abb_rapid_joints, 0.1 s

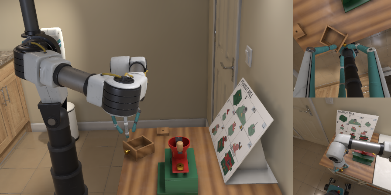R joints 81 39 -94 128 -102 86 55, 309 -63 121, 1 1 -100, -82 -57 -1, 44, tips 0 -29 200, 24 14 200, -24 14 200. Torso joints 463. Camera 430 -1231 779, -2 92 -40, 100 0 -6
MoveAbsJ [81.1,38.7,-93.9,128.0,-102.2,86.4,55.3], vmax, fine, tool0;
g_MoveTo 43.7;
Set_thumb [0.0,-28.6,199.9];
Set_index [24.4,14.0,199.9];
Set_middle [-24.1,14.2,199.6];
Set_torso [463.2];

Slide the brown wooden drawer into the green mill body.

MoveAbsJ [77.7,40.3,-96.0,129.5,-110.0,82.9,56.1], vmax, fine, tool0;
Set_thumb [0.0,-28.7,199.9];
Set_index [24.5,14.2,199.8];
Set_middle [-24.1,14.4,199.6];
